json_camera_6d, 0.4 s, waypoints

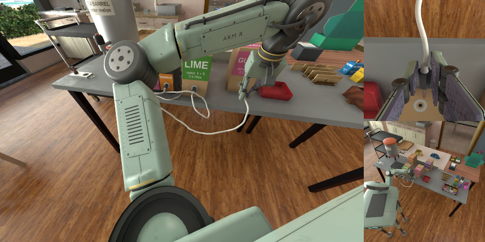R 240 -103 453, 5 47 88, -98 -14 13, 16. Base. Camera 1138, 0 -68 -74
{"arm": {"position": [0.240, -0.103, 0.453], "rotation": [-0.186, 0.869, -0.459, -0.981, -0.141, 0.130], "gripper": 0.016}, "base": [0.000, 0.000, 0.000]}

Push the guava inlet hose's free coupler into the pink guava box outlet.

{"arm": {"position": [0.253, -0.113, 0.491], "rotation": [-0.185, 0.873, -0.451, -0.981, -0.141, 0.131], "gripper": 0.000}, "base": [0.000, 0.000, 0.000]}
